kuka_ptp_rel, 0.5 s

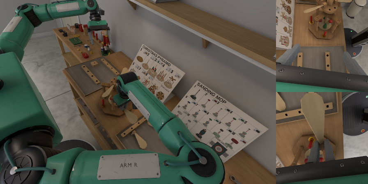R joints 106 43 -102 126 -80 80 -9, 447 -138 186, 0 5 -100, -100 0 0, 13. L joints 104 60 -89 91 132 -87 -64, 579 285 328, -11 -61 -79, -99 17 1, 110. Torso joints 617. Base. Camera 181 -432 773, 52 42 -74, 74 -65 14

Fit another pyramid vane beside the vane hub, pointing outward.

R: PTP_REL {A1 4.61, A2 -12.89, A3 4.70, A4 -13.56, A5 9.01, A6 4.70, A7 1.27}
R: GRIP(0.0)
L: PTP_REL {A1 -0.01, A2 -0.02, A3 -0.01, A4 -0.05, A5 0.01, A6 -0.02, A7 -0.03}
L: GRIP(110.0)
